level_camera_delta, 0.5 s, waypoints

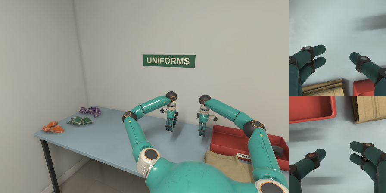R 383 581 951, 5 100 6, -50 8 -86, 40, tips 0 -29 146, 12 28 146, -12 28 146. L 176 563 983, 6 100 7, 57 -9 82, 40, tips 0 29 146, 12 -28 147, -12 -28 147. Base. Camera 735, -1 32 95, 100 3 0

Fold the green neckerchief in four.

R500500501500500500501t500500499i500500500m500500500 L500500501500500500499t500500500i500500500m500499500 B505537506
